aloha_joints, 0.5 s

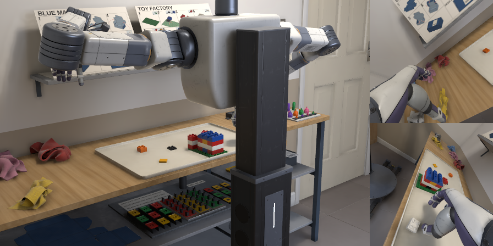R joints 41 85 -76 100 125 -44 -88, 376 -392 96, 1 0 -100, 25 97 0, 51, tips 15 14 124, 23 80 126, 6 80 126, -10 40 66, -22 39 59. L joints 67 106 -51 137 85 -66 37, 379 380 397, 0 0 -100, -100 0 0, 96, tips 15 12 123, 21 -106 124, 4 -106 125, -13 -107 122, -28 -104 102. Torso joints 785. Base. Camera -1052 956 658, 78 -56 -27, -59 -81 -3
[1.166, 1.856, -0.887, 2.389, 1.489, -1.154, 0.648, 1.00, 0.015, 0.012, 0.123, 0.021, -0.106, 0.124, 0.004, -0.106, 0.125, -0.013, -0.107, 0.122, -0.028, -0.104, 0.102, 0.711, 1.481, -1.327, 1.751, 2.177, -0.768, -1.532, 0.53, 0.015, 0.014, 0.124, 0.023, 0.080, 0.126, 0.006, 0.080, 0.126, -0.010, 0.040, 0.066, -0.022, 0.039, 0.059, 0.785, 0.000, 0.000, 0.000]

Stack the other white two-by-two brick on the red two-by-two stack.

[1.166, 1.857, -0.887, 2.390, 1.489, -1.154, 0.648, 1.00, 0.015, 0.012, 0.123, 0.021, -0.106, 0.124, 0.004, -0.106, 0.125, -0.013, -0.107, 0.122, -0.028, -0.104, 0.102, 0.626, 1.434, -1.351, 1.631, 2.273, -0.718, -1.689, 0.53, 0.015, 0.014, 0.124, 0.023, 0.080, 0.126, 0.006, 0.080, 0.126, -0.010, 0.040, 0.066, -0.021, 0.040, 0.059, 0.785, 0.000, 0.000, 0.000]
